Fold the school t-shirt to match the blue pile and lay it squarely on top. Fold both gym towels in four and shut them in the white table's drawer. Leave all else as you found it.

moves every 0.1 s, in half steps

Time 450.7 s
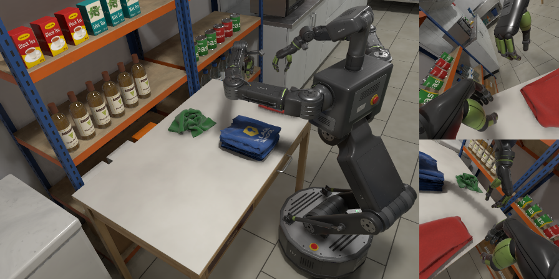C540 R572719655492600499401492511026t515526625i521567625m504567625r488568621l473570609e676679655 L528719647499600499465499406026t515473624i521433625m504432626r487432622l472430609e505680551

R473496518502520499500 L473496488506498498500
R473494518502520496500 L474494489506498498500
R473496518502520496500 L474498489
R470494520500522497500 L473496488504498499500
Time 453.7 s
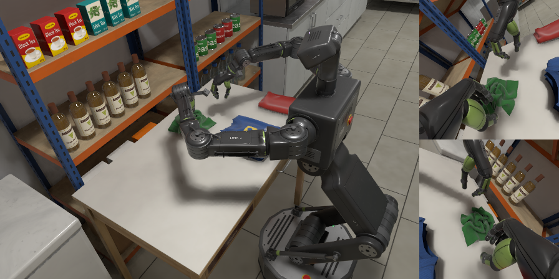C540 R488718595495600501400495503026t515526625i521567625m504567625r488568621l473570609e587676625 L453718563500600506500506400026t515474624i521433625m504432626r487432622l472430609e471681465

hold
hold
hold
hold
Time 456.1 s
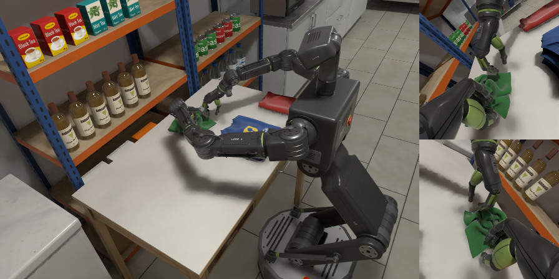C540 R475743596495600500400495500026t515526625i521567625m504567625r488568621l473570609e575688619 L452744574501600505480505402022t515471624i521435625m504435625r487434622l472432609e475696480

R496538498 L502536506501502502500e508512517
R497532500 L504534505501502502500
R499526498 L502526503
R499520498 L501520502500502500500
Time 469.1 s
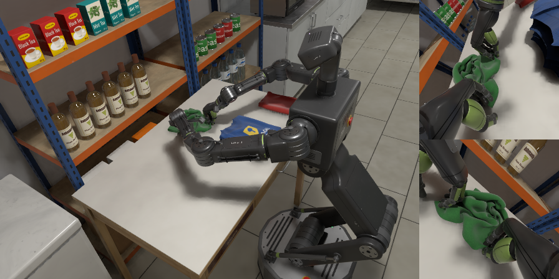C540 R472755594494600503412494548000t515537625i520552626m504553626r488547621l472549610e566697612 L448756560499599489489489401026t515474624i521433625m504433625r487432622l473430609e473698473

L497504490
L498504491
Rm500489494
hold
Lm499500500
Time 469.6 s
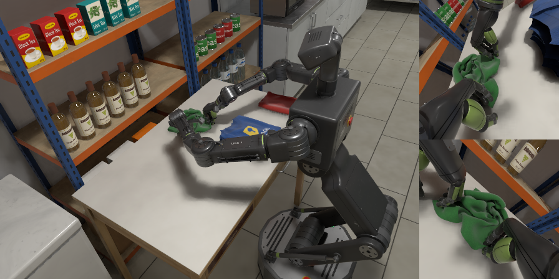C540 R472755594494600503412494548000t515537625i520552626m504553626r488547621l472549610e566697612 L448756559499599489489489401026t515474624i521433625m505433625r487432622l473430609e473698473

L499502496
R503502500 L499490496
R503496500 L500478497498498501500
R504490502 L500472497503490500500
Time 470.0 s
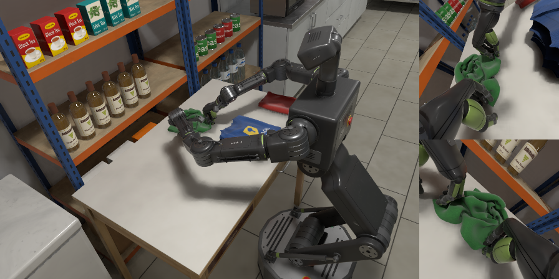C540 R472755594495600503412494548000t515537625i520552626m504553625r488547621l472549610e566697612 L447754559498599489490489401026t515474624i521433625m504433625r487432622l473430609e473697472

R505482504 L503474498506478501500i500499500
R506478505500496500500 L504478499508470501500
R508480504500492500500 L506480501510468503500
R510482507499490498500 L506484501511466502500
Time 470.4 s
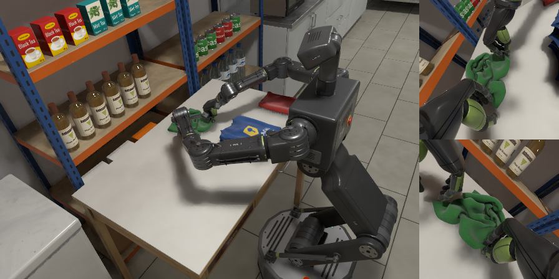C540 R473751595495600503411494544000t515538625i520553626m504553625r488547621l472549610e568695614 L448750559499600495512495401026t515474624i521432625m504433625r487432622l473430609e472695466

R511484512499490498500 L505486504511466502500
R512486516500490500500 L505490504511470502500
R514488515500490500500i499478490 L506492505508472501500e499492488
R514490515500492500500 L505496504507476500500
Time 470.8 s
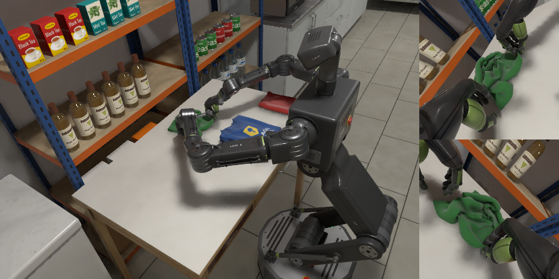C540 R475749598496600502408495538000t516538625i521553626m504553625r488547621l472549610e572693616 L448748560499600502534502406026t515474624i521432625m504433625r487432622l473430609e471694462

R511492512500494500500 L505496504506482501500
R508496507500496500500 L506500501503490500500
hold
L502498499
hold
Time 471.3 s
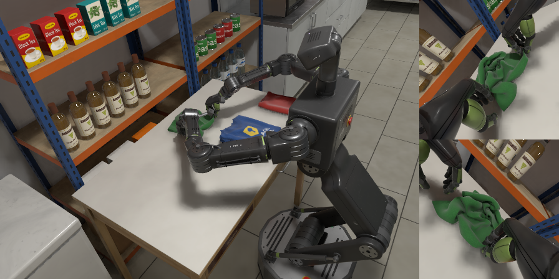C540 R476748599496600502407495536000t517538625i522553626m504552625r488547621l472549610e574693618 L449748561498600504540504408026t515474624i521432625m504433625r487432622l473430609e471694461

Lr500501500l500501500
R502498499500498500500 L505498504500496500500t501496500i500503500m500501500
R502496499500494500500 L510498507501492502500t500501500i500501500m501500500
R502496499500492500500 L516500511501490502500t500495499i500503499m500502499
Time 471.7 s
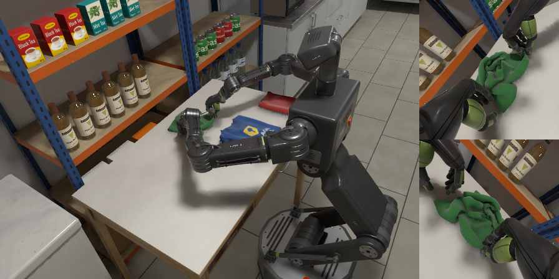C540 R476748599496600502406495533000t517538625i522553626m504552625r488547621l472549610e574693618 L450748562498600504543505410024t515473624i521434625m504433625r487433622l473431609e471694462

R503496500500490500500 L517502512500488500500t500501500i500499500m501500500
R503498500500488500500 L515504514500486500500i500499500
R503496500498486501500 L514506512500484500500t500502501m500499501
R502496499498486501500m501490495 L513508510500482500500
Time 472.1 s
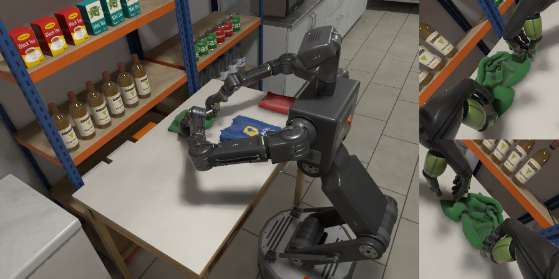C540 R476748599495600501403495524000t517538625i522553626m504552625r488547621l472549610e575692618 L453750565498600504553504415024t515473624i521433625m504433625r487433622l473431609e472695465

R502498499500488500500 L510508510501482502500
R502498499500488500500 L508512507501488502500
R502496499500488500500 L506514505
R502496499500490500500 L505516504500498500500
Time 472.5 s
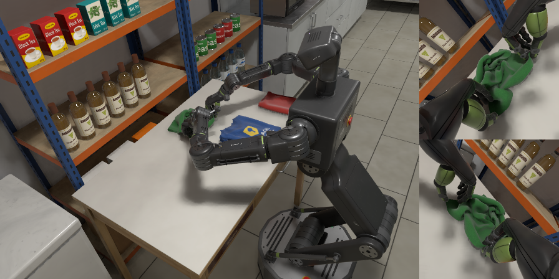C540 R476748599495600500401495516000t517538625i522553626m505552625r488547621l472549610e576692619 L454753566497600504559505419025t515473624i521433625m504433626r487433622l473431609e472697467

R502498499500494500500e497494500 L504514502
R502498499500496500500
hold
L502498499
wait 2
L502500499
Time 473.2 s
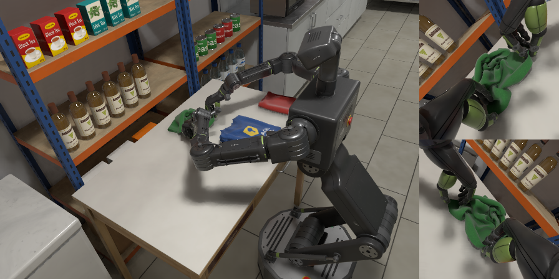C540 R476748599495600500401495513000t517538625i522553626m505552625r488547621l472549610e576691619 L454755567497600504559505420025t515473624i521433625m504433626r487433622l473431609e473698468

L502504499
L502506499
L502506499
L502504499
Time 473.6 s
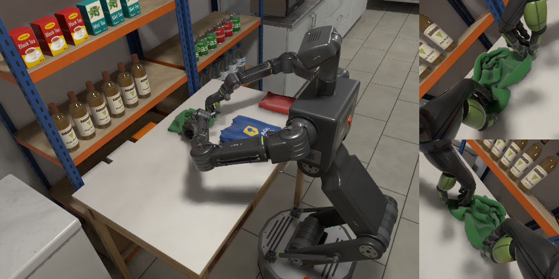C540 R476748599495600500401495513000t517538625i522553626m505552625r488547621l472549610e576691619 L454756567497600504559505420025t515473624i521434625m504433626r487433622l473431609e473699468

L502504499
L502504499
L502504499
L500504497
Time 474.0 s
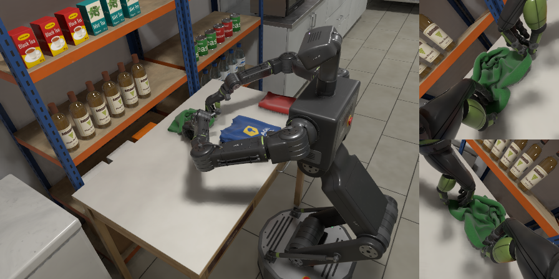C540 R476748599495600500401495513000t517538625i522553626m505552625r488547621l472549610e576691619 L454757567497600505559506420024t515473624i521434625m504433626r487433622l473431609e473700468

L500504497i500500501
hold
L500506497
hold
R502498499 Li500498501
hold
Li500498500
Lt500494500i500506500m500506500r500505500l500505500
L500506500
L498506501m500506500r500506500l500505500
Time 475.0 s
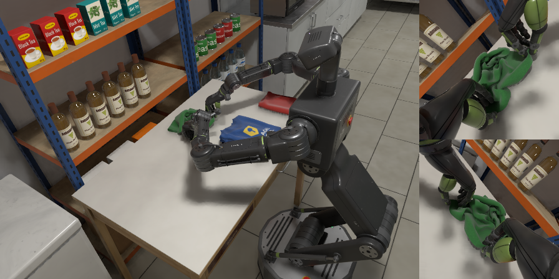C540 R476748599495600500401495513000t517538625i522553626m505552625r488547621l472549610e576691619 L454757567496600505559506420017t515469625i521437626m504437626r487437622l472435610e473700469

L498508501t500495500i500508499m500506499r500506500l500506500
L498508501t500495500i500508499m500506500r500506500l500506500
L498506501t500495500m500506500r500506500l500506500
L500506500t500495500i500501500m500505500r500506500l500506500
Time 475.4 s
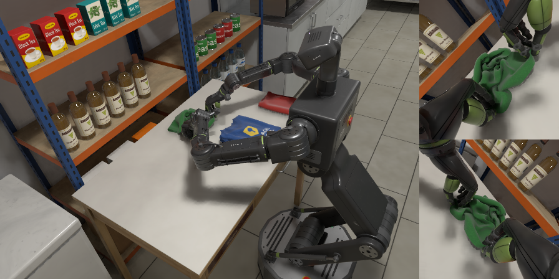C540 R476748599495600500401495513000t517538625i522553626m505552625r488547621l472549610e576691619 L453756568496600505559506420006t515464625i521443626m504444626r487444622l472441610e473700470

Lt500494500m500506500r500506500l500506500
L502506499t500493500m500506500r500506500l500506500
Lt500492499m500506499r500506500l500506500
Lt501490497i500505499m500503498
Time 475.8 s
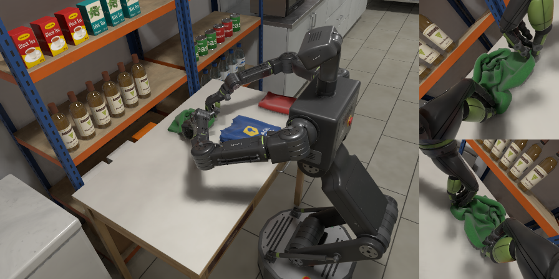C540 R476748599495600500401495513000t517538625i522553626m505552625r488547621l472549610e576691619 L453756569496600505559506420001t515462626i521443626m504448627r487451622l472449610e473700470

L500508497t502477491i499512496m501507496
Lt504465483i499519492m501510494
Lt505462480i498521491m501512494
L502506496
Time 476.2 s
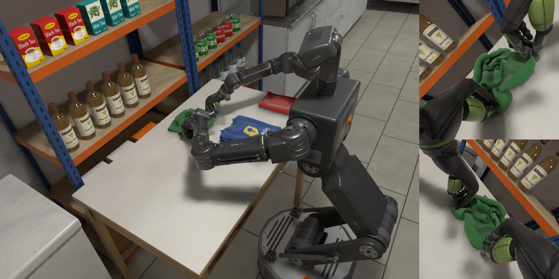C540 R476748599495600500401495513000t517538625i522553626m505552625r488547621l472549610e576691619 L453756569496600505559506420000t516457624i525446626m503449626r487453622l472451610e473700470

Li495519491
hold
Lt504465481
Li498520491
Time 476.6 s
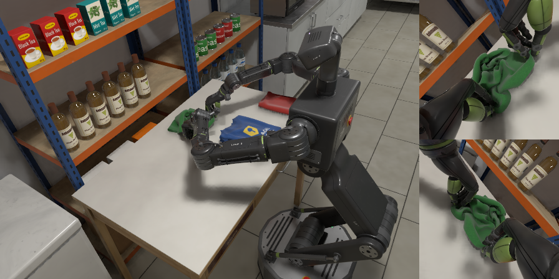C540 R476748599495600500401495513000t517538625i522553626m505552625r488547621l472549610e576691619 L453757569497600504559506419000t514456624i521445626m502450625r487453622l472451610e473700470

hold
L499502496
R500492500501502502500 L499496496
R500486503 L499486496
R499480506501504502500 L499474496
R500476507501506502500 L498464494
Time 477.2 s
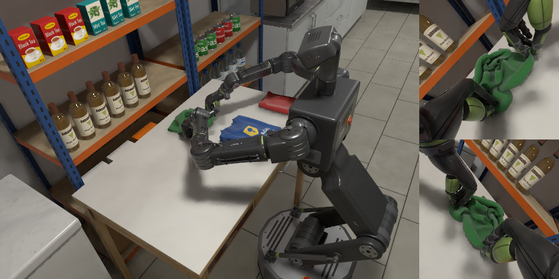C540 R476746600495600501401495515000t517538625i522553626m505552625r488547621l472549610e576691619 L452754568497600504559505420000t514456624i521445626m502450625r487453622l472451610e473698470

R500472507500506503500 L498460494501498502500
R499470508500506503500 L497456492
R499470508501506502500 L494454492504498502500
R497470510502506503500 L491456492504498502500
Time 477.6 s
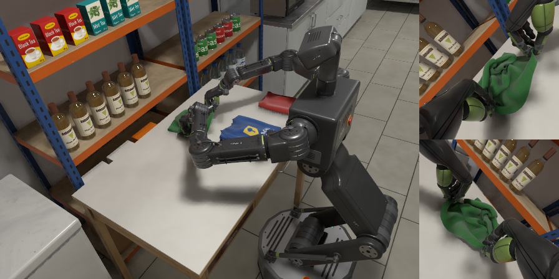C540 R475740602493600501402493520000t517538625i522553626m505552625r488547621l472549610e577688620 L451745567496600506560507420000t514455624i521445626m502450625r487453622l472451610e472695468

R497468510501506504500 L488458491
R499470508500508503500 L487458492501498502500
R499472508501506502500 L487460492e496476495
R499474506501504502500 L487464492502498503500
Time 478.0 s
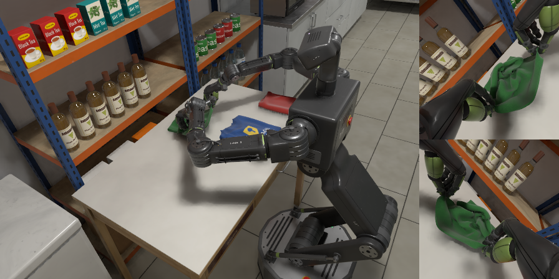C540 R474734605491600502403491524000t517538625i522553626m505552625r488547621l472549610e577686620 L448737566495600507561509421000t514455624i521445626m502450625r487453622l472451610e471691466

R499478506501504502500 L488472494
R501484504501504502500 L491478494
L496486495
R502496499 L500494497
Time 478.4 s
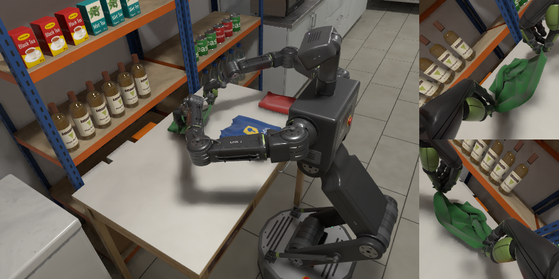C540 R474731606490599503404490527000t517538625i522553626m505552625r488547621l472549610e577685620 L446733565493600508561510422000t514455624i521445626m502450625r487453622l472451610e471689465

hold
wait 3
R500482500500502503500e497486500 L499482498503498500500
R497464500501502504500 L496464498504498502500
R497446500 L495446496
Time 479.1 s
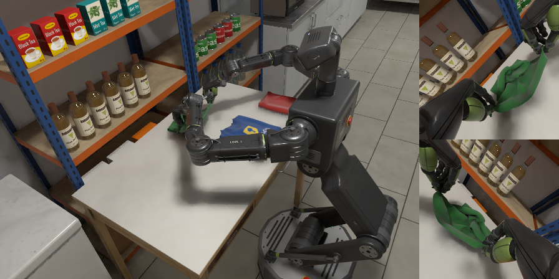C540 R474728606488599503405488528000t517538625i522553626m505552625r488547621l472549610e577683620 L445729565493599509562511422000t514455624i521445626m502450625r487453622l472451610e471687464

R497438500501502504500 L494438495504500505500
R494428502502502506500 L492428493506500505500
R493422500503502508500 L491422494505498504500
R493416500503502508500e494484495 L489416496505498504500t505467482e500462500
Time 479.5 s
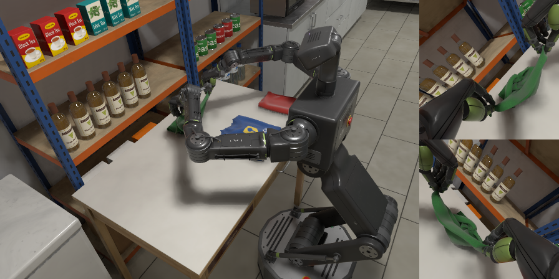C540 R472713606485599505406484529000t517539625i522553626m505552625r488547621l472549610e576677620 L443715564490599512562516423000t514455624i521445626m502450626r487453622l472451610e470682463

R493412500503502508500e492462493 L489410496506498505500e502458499
R494408502500502507500e494452492 L490406493506498505500
R493404500502504509500e489454488 L490406493506498505500
R493410500503504508500e488464487 L488410494506500505500
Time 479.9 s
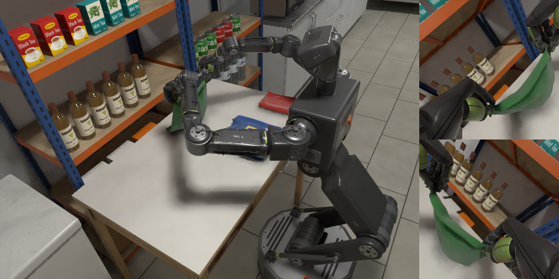C540 R470694607479598507407478530000t517539625i522553626m505553625r488547621l472549610e575669618 L440696563486598517563521425000t514455624i521445626m502450626r487453622l472451610e471673463

R491408502503502508500e485460484 L489408496506500505500
R493412500503502508500 L491410494506498505500
R494420499503502508500 L491418494506498505500
R496426501500502507500 L492426496506498505500i498521490m503511494
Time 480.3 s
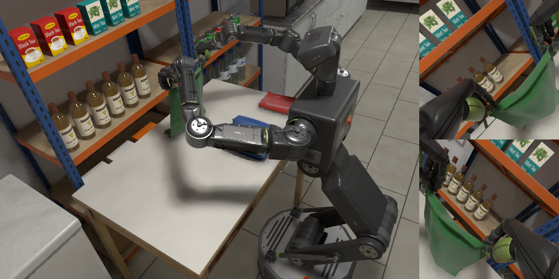C540 R468676607474596509409472531000t517539625i522553626m505553625r488547621l472549610e573661615 L437677563483596521562527427000t514455624i521445626m502450626r487453622l472451610e472666464

R496434501500502507500 L495436496504498505500
R496446501 L495446496504500505500
R498458501502502503500 L495458496
R500476500 L499476498
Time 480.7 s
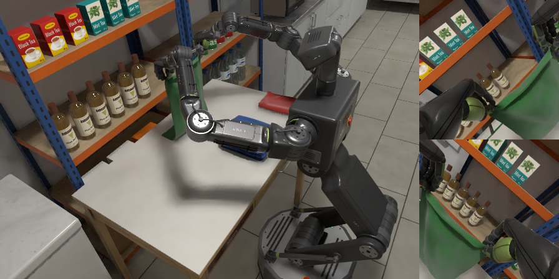C540 R466664608471595510410469532000t517539625i522553626m505553625r488547621l472549610e571656612 L435666562480595524562531428000t514455624i522445626m501450626r487453622l472451610e473662466

R502490499 L502490499
hold
hold
hold
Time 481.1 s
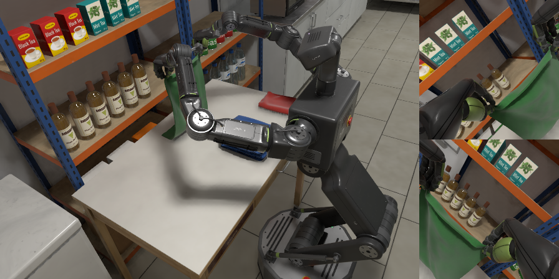C540 R466663608471595511411469532000t517539625i522553626m505553625r488547621l472549610e571656612 L435665562480595524562531428000t514455624i522445626m501450626r487453622l472451610e473661466

hold
hold
hold
hold
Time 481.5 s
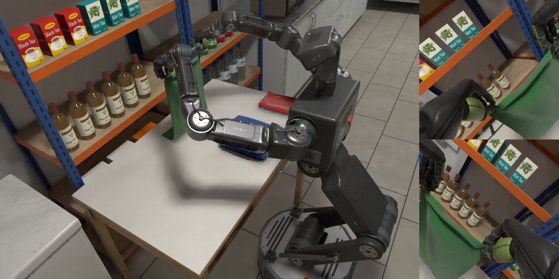C540 R466663608471595511411469532000t517539625i522553626m505553625r488547621l472549610e571656612 L435665562480595524562531428000t514455624i522445626m501450626r487453622l472451610e473661466

hold
hold
hold
hold
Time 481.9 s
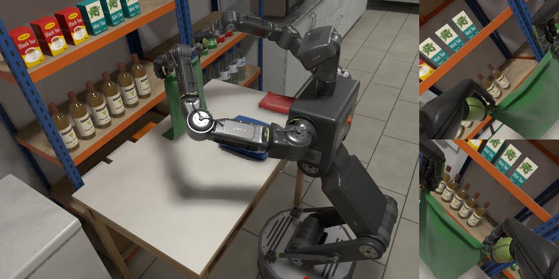C540 R466663608471595511411469532000t517539625i522553626m505553625r488547621l472549610e571656612 L435665562480595524562531428000t514455624i522445626m501450626r487453622l472451610e473661466

hold
hold
hold
hold
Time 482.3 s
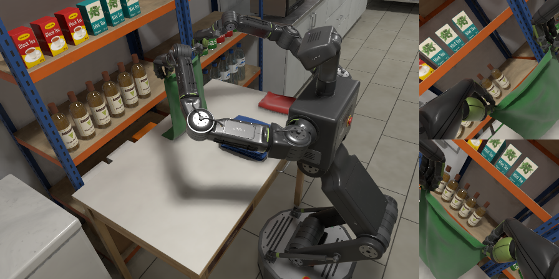C540 R466663608471595511411469532000t517539625i522553626m505553625r488547621l472549610e571656612 L435665562480595524562531428000t514455624i522445626m501450626r487453622l472451610e473661466

hold
hold
hold
hold
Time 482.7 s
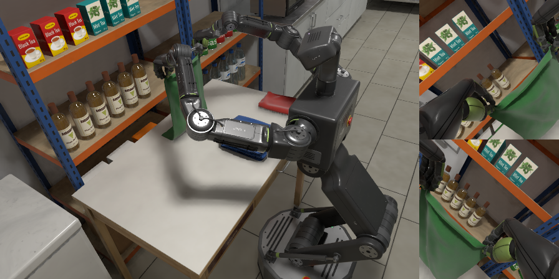C540 R466663608471595511411469532000t517539625i522553626m505553625r488547621l472549610e571656612 L435665562480595524562531428000t514455624i522445626m501450626r487453622l472451610e473661466

hold
hold
hold
hold
hold
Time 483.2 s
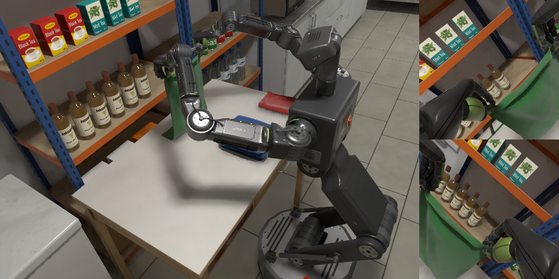C540 R466663608471595511411469532000t517539625i522553626m505553625r488547621l472549610e571656612 L435665562480595524562531428000t514455624i522445626m501450626r487453622l472451610e473661466

R504482499500500503500 L503482498504498502500
R504466499502500506500 L505466496505498504500
R506450498504500509500 L505450496508500507500e506478498
R507442500504500512500 L504440495509500508500
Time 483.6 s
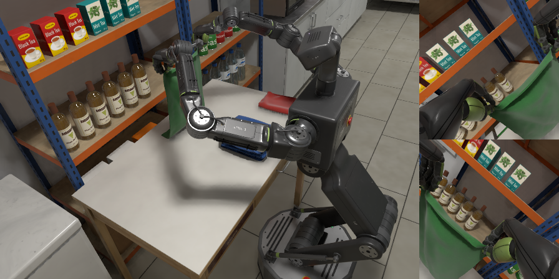C540 R466656608466593512412464532000t517539625i522553626m505553625r488547621l472549610e571654612 L435657562477593528561536429000t514455624i522445626m501450626r487453622l472451610e474659466

R507434500504502512500e503474490 L502434493509498508500
R506432501504502512500e503472488 L504432495509498508500
R504434499504500512500e500474487 L504432495510498510500
R506438501504500512500 L504438495509498508500
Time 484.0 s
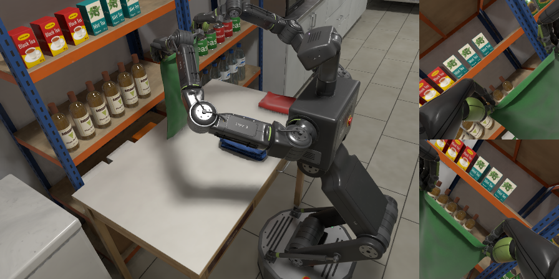C540 R467642608458590515416456531000t517539625i522553627m505553626r488547621l472549610e573648610 L435643561471589534559545433000t514455624i522445626m501450626r487453622l472451610e476653466

R506448498504500509500 L505448496508500507500
R504460499503500508500 L504460495506500505500
R503478500 L502476496
R503490500 L502492499
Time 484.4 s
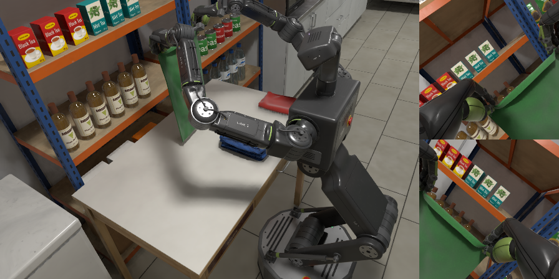C540 R467635608455588516418452530000t517539625i522553627m505553626r488547621l472549610e573646608 L435636561468587537558549435000t514455624i522445626m501450626r487453622l472451610e477650466

hold
hold
hold
hold
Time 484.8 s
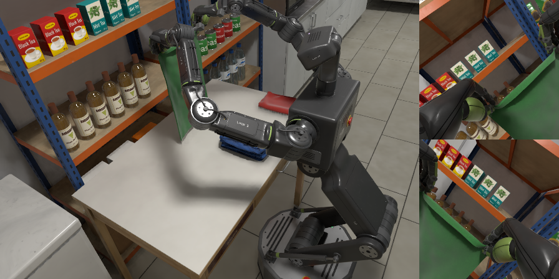C540 R467635608455588516418452530000t517539625i522553627m505553626r488547621l472549610e573646608 L435636561468587537558549435000t514455624i522445626m501450626r487453622l472451610e477651467

R504498499
R504498499 L502496496
R504498499
hold
